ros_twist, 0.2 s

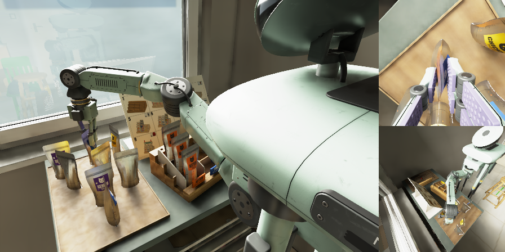R 831 260 118, 0 0 -100, -65 -76 0, 14. Base. Camera -16 352 585, 74 -48 -48, -54 -84 0

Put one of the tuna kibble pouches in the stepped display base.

twist: {linear: {x: 0.001, y: -0.001, z: 0.138}, angular: {x: 0.00, y: 0.00, z: -0.07}}
gripper: {position: 0.013}
cmd_vel: {linear: {x: 0.000, y: 0.000}, angular: {z: 0.00}}
